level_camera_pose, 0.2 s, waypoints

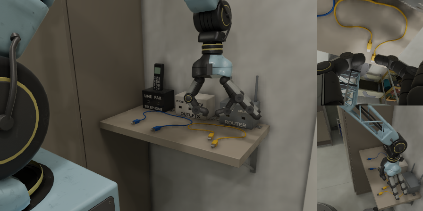R 148 258 741, -1 99 -13, 95 -3 -31, 18, tips 0 -22 158, 30 124 158, 0 19 160, -30 123 159. Camera 329, -1 29 96, 100 3 0
R537565435499599487595497469018t500500500i500500500m500500500r500500500

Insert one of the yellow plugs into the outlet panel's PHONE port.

R538571435500599488596497472018i500502499r500503498
